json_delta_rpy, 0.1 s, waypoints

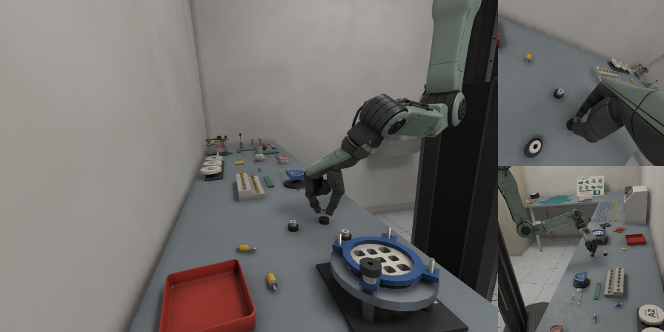R 508 -58 41, -1 0 -100, 37 -93 -1, 2, tips 20 41 148, 22 70 150, 8 54 76, -14 51 67. Camera 929 355 317, -44 -86 -25, -88 48 -8

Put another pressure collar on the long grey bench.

{"arm": {"position": {"x": -0.4, "y": -0.1, "z": -11.5}, "rotation": {"roll": -0.2, "pitch": -0.3, "yaw": 0.0}, "grip": 0.01, "thumb": {"thumb_x": 0.0, "thumb_y": 0.4, "thumb_z": 0.1}, "index": {"index_x": 0.0, "index_y": -0.4, "index_z": 0.1}, "middle": {"middle_x": 0.0, "middle_y": 0.0, "middle_z": -0.1}, "ring": {"ring_x": 0.0, "ring_y": 0.0, "ring_z": -0.1}}}
